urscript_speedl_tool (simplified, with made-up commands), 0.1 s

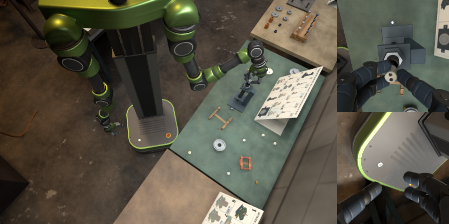R -424 1576 532, 52 84 13, 44 -40 81, 29, tips 0 -24 145, 12 23 147, -12 23 146. L 469 1030 649, -1 100 3, 71 3 -71, 6, tips 0 12 145, 12 -11 147, -12 -11 146. Base. Camera 2042, -2 92 40, 100 2 0

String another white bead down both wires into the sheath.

right: speedl(in_tool([0.000, 0.000, 0.000, 0.00, 0.00, 0.00]), a=5)
right: rq_move(197)
right: set_thumb([0.000, 0.000, 0.000])
right: set_index([0.000, 0.000, 0.000])
right: set_middle([0.000, 0.000, 0.000])
left: speedl(in_tool([-0.003, 0.001, 0.036, 0.00, 0.00, 0.00]), a=5)
left: rq_move(255)
left: set_thumb([0.000, 0.000, 0.000])
left: set_index([0.000, 0.000, 0.000])
left: set_middle([0.000, 0.000, 0.000])
set_base([0.000, 0.000, 0.00])
